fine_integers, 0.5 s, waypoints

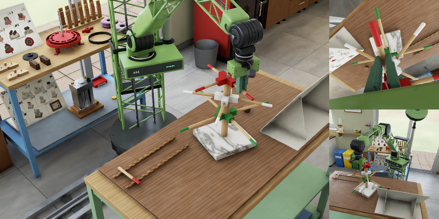R 1007 178 1138, 0 0 -100, 16 -99 0, 11. Base. Camera 2152 -426 1972, -79 21 -58, 28 96 -4
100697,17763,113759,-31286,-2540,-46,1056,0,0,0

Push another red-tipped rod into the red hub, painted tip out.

99543,17608,113618,-31286,-2541,-49,0,-6,3,0
